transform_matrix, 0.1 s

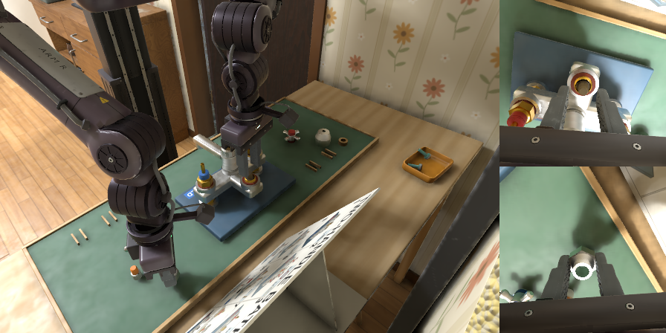R 581 -232 47, 0 0 -100, 91 -40 0, 29. L 520 10 129, 0 0 -100, 28 -96 0, 32. Base. Camera 934 -297 580, -60 45 -66, 62 78 -4
right matrix: 0.405 0.914 0.000 0.581 0.914 -0.405 0.002 -0.232 0.002 -0.001 -1.000 0.047; gripper: 0.029
left matrix: 0.959 0.282 0.001 0.520 0.282 -0.959 -0.001 0.010 0.001 0.001 -1.000 0.129; gripper: 0.032
base: 0.000 0.000 0.000

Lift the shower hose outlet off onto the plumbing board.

right matrix: 0.405 0.914 0.000 0.581 0.914 -0.405 0.002 -0.232 0.002 -0.001 -1.000 0.046; gripper: 0.000
left matrix: 0.960 0.282 0.001 0.520 0.282 -0.960 0.000 0.010 0.001 0.001 -1.000 0.127
